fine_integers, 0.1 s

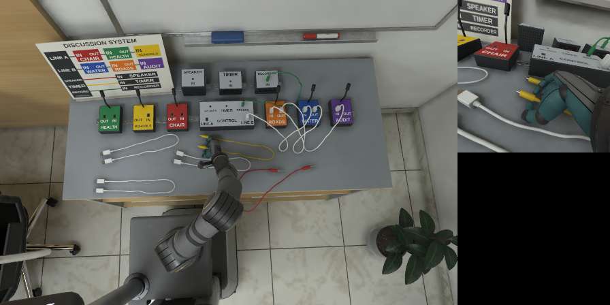R 443 -85 -2, 16 55 -82, 96 -28 0, 12, tips 14 22 90, 15 56 91, 6 37 63. Base. Camera 117 -148 1280, 23 -3 -97, -4 -100 2
44251,-8513,-165,-21571,-16168,-6751,1172,1446,2226,9012,1455,5635,9122,551,3681,6271,0,0,0

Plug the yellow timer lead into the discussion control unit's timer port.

44265,-8489,-293,-21601,-16130,-6763,600,1445,2624,9013,1456,5226,9121,551,3682,6293,0,25,0
